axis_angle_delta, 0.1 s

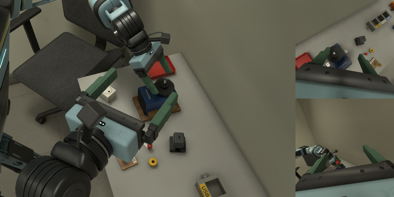R 438 -102 497, 57 82 -7, 82 -56 12, 110. L 524 181 172, 49 -30 -82, -51 -86 1, 88. Base. Camera 417 -403 884, 7 58 -81, 100 -6 4

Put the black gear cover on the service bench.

right position: 0.0 0.0 0.0
left position: 1.5 2.3 -1.5; rotation: 0.31 -0.01 -0.95 1.6
base: 0.0 0.0 0.0
